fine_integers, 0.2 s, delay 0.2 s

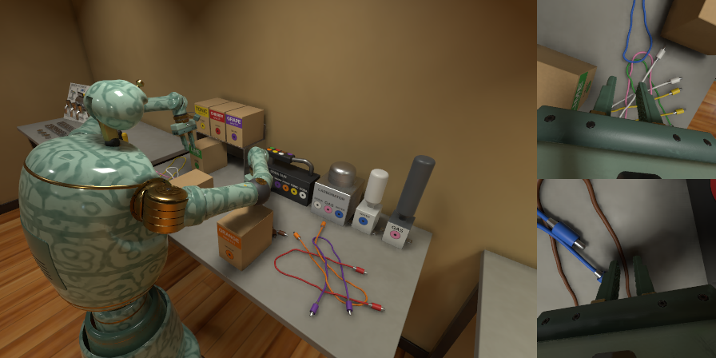R 636 -106 21, 2 5 -100, 96 -27 1, 21. L 543 230 201, 1 -25 -97, -100 -9 1, 30. Base. Camera -179 -747 732, 70 49 -51, 60 -80 4
63572,-10595,2076,-24782,-18855,-718,2086,54288,22996,20134,21791,-19910,2682,3018,0,0,0

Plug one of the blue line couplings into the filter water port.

63068,-11567,7337,-25145,-18051,-984,3046,54281,22986,20144,21791,-19913,2685,3018,-1,-9,-3
